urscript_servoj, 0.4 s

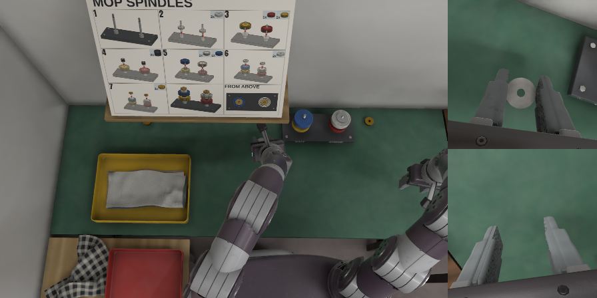R joints 42 19 4 117 0 40 -26, 318 -419 132, -1 0 -100, 26 96 0, 49. L joints -33 18 42 88 -87 22 -62, 513 -3 70, 61 6 -79, 8 -100 -1, 33. Torso joints 635. Base. Camera 79 144 1287, 32 -2 -95, -8 -100 -1
servoj([0.7268, 0.3287, 0.0745, 2.0404, -0.0047, 0.7031, -0.4562]) # right
rq_move(121) # right
servoj([-0.5730, 0.3127, 0.7385, 1.5289, -1.5244, 0.3890, -1.0755]) # left
rq_move(166) # left
set_torso([0.635])
set_base([0.000, 0.000, 0.0000])

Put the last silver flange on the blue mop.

servoj([0.7267, 0.3284, 0.0745, 2.0406, -0.0039, 0.7031, -0.4567]) # right
servoj([-0.7121, 0.4363, 0.5575, 1.5132, -1.3055, 0.4433, -1.2362]) # left
rq_move(255) # left
set_base([0.000, 0.000, -0.0001])
